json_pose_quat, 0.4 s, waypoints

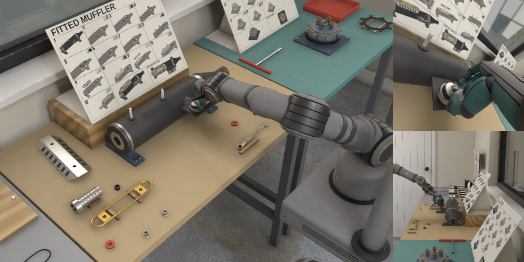R 573 75 934, 23 -5 -97, 78 -59 22, 9, tips 15 24 90, 15 55 91, 5 36 62. Base. Camera -209 931 1828, 51 -55 -66, -74 -68 0
{"arm": {"position": [0.573, 0.075, 0.934], "rotation": [0.076, 0.886, 0.449, 0.094], "gripper": 0.009, "thumb": [0.015, 0.024, 0.090], "index": [0.015, 0.055, 0.091], "middle": [0.005, 0.036, 0.062]}, "base": [0.000, 0.000, 0.000]}

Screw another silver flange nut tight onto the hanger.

{"arm": {"position": [0.575, 0.077, 0.932], "rotation": [0.030, 0.716, 0.697, 0.040], "gripper": 0.010, "middle": [0.005, 0.038, 0.065]}}
